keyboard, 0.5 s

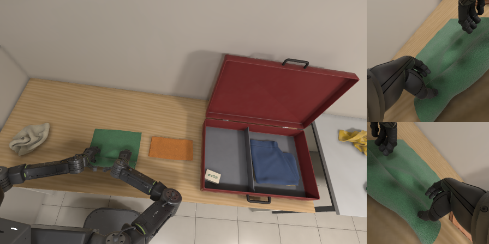R -214 1142 309, 0 100 0, -2 0 100, 42, tips 12 12 104, 18 67 105, 3 67 105, -10 67 102, -23 68 92. L -374 1143 321, 0 100 0, -17 0 -99, 42, tips 12 -12 104, 18 -67 105, 4 -66 105, -11 -67 102, -23 -68 92. Base. Camera 1965, 11 89 45, 99 -12 0

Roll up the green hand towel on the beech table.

R> r9 w3 i11 z4 thumb 0 -1 0 L> d1 r9 w3 i11 l2 z2
